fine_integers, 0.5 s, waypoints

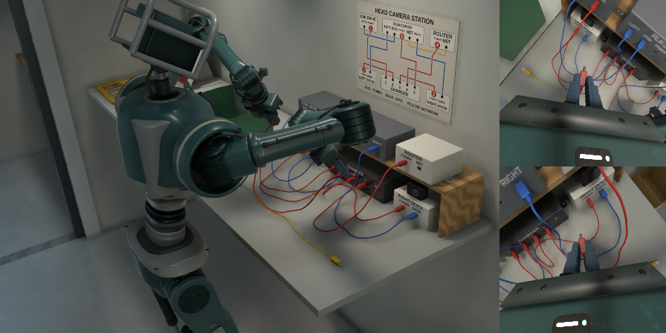R 479 -140 163, 53 -21 -82, -37 -93 0, 11. L 407 120 261, 52 23 -82, 42 -91 0, 11. Base. Camera -390 -1240 933, 40 79 -46, 86 -49 -9
47907,-13963,16299,28427,-5391,8897,1071,40713,11994,26093,-28206,-6189,-8772,1074,0,0,0

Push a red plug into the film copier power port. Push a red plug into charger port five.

54709,-11852,6150,29830,-911,9292,0,47369,7500,25545,-29749,-1219,-9297,0,0,9,3
